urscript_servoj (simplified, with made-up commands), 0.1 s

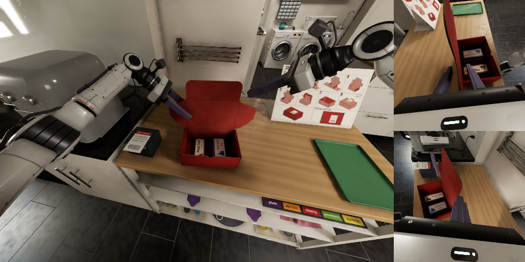R joints 73 57 -50 98 97 -69 -21, 572 -195 1135, 46 60 -66, 83 -55 7, 0. L joints 75 18 -54 50 100 -86 -66, 604 35 1028, -6 -71 -71, -100 7 1, 44. Torso joints 393. Base. Head 0 45. Camera 151 0 1365, 71 0 -70, 0 -100 0
right: servoj([1.2691, 0.9975, -0.8724, 1.7191, 1.6851, -1.2089, -0.3671])
right: rq_move(255)
left: servoj([1.3100, 0.3122, -0.9435, 0.8752, 1.7533, -1.5044, -1.1523])
left: rq_move(168)
set_torso([0.393])
set_base([0.000, 0.000, 0.0000])
set_head([-0.0008, 0.7807])

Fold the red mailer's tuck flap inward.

right: servoj([1.3232, 0.8673, -0.8309, 1.3980, 1.8285, -1.3393, -0.7766])
left: servoj([1.3065, 0.3184, -0.9429, 0.8873, 1.7524, -1.4998, -1.1434])
left: rq_move(239)
set_base([0.000, 0.000, -0.0001])
set_head([-0.0037, 0.7804])
